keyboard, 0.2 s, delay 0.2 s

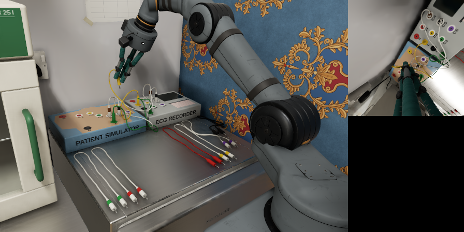R -174 270 915, -42 88 20, 86 32 39, 13. Camera 451, 2 41 91, 100 -5 0

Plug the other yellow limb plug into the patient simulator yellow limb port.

> a3 f23 w4 i5 q3 j4 x13
